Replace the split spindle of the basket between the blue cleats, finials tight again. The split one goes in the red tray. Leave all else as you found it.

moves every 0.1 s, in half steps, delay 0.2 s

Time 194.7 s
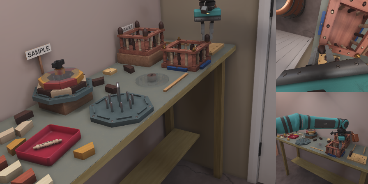C524 R570591582500600500402500521023

R500498498500638500500
R502498498500638500500
R502498498500638500500
R502498498500638500500
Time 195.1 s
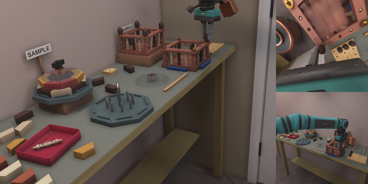C524 R570591582500600500451500587023

R500498498500638500500
R500498498500638500500
R500498498500630500500
R500498498500590500500
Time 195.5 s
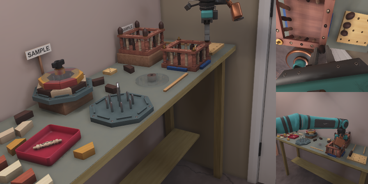C524 R570591582500600500532500595023

R500498498500546500500
hold
hold
hold
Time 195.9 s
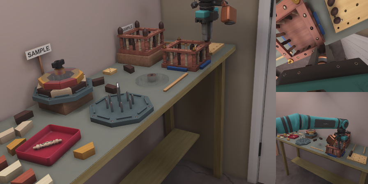C524 R570592582500600500573500568023

R500498498500454500510
R500498498500406500508
R500498498500370500500
R502496498500364500500
